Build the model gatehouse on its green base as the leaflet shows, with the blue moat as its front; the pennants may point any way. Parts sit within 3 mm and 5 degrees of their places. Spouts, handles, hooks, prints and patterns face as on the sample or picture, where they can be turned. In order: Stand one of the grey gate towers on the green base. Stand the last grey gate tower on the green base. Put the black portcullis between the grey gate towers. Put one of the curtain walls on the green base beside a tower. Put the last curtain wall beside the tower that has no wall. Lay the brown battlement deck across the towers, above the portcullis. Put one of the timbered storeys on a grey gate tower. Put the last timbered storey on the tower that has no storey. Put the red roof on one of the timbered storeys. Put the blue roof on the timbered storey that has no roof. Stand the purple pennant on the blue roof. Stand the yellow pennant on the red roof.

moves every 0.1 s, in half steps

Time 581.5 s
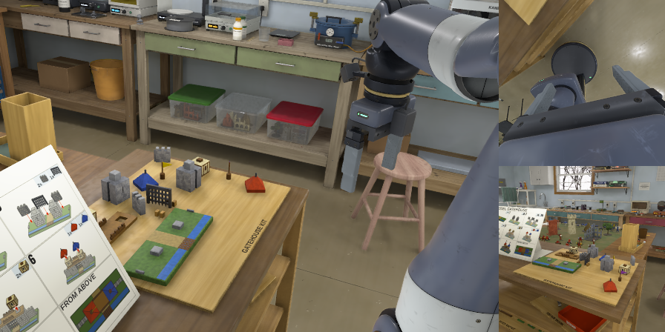C527 R554581414500600500570500572110e561513331

hold
B501498501
B502492504
B504483509
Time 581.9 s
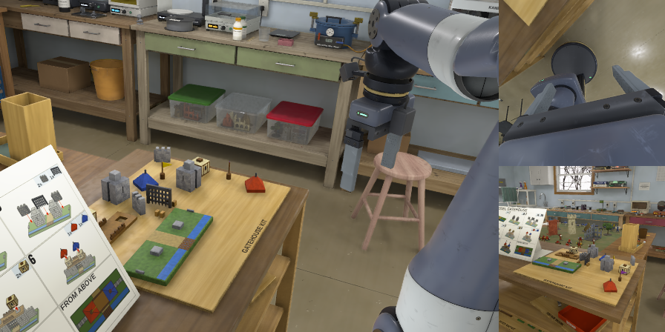C527 R554581416500600500569500572110e562513332

B507474513
B510466517
B512460521
B513453525
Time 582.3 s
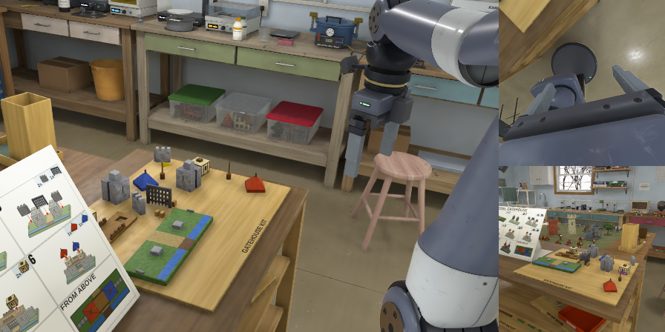C527 R556581427500600500566500576110e569513345

B515447528
B517442530
B518439532
B519437533
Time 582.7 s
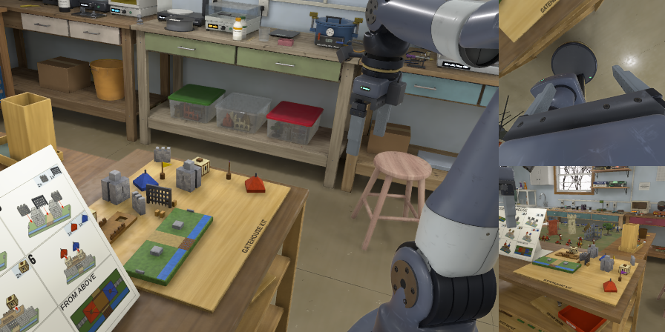C527 R560581451500600500557500582110e580513367

B520433535
B520433535
B520434535
B520434535
